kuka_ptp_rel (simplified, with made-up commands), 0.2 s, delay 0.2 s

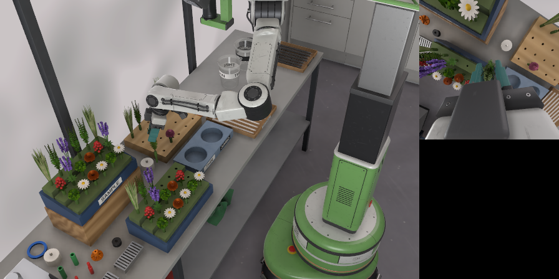R joints -117 73 99 105 -60 -69 -32, 589 407 1016, 26 22 -94, 64 -77 0, 29. Torso joints 591. Base. Camera -285 1319 2192, 40 -59 -70, -85 -52 -5

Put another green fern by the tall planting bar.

PTP_REL {A1 -1.36, A2 -0.13, A3 -1.42, A4 -1.79, A5 0.88, A6 -1.71, A7 -4.35}
GRIP(27.7)
